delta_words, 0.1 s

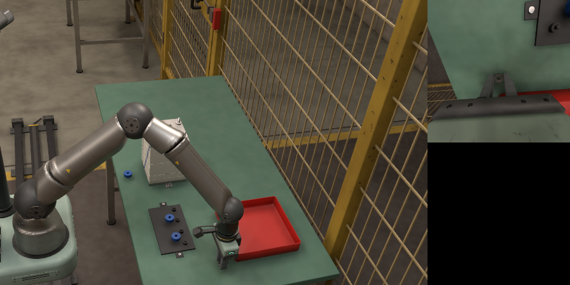R 147 1269 1052, 0 100 0, -30 0 95, 20. Base. Camera 1281, 6 61 79, 100 -10 0

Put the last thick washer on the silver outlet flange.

R up 9 away 1 close 20 B500500500
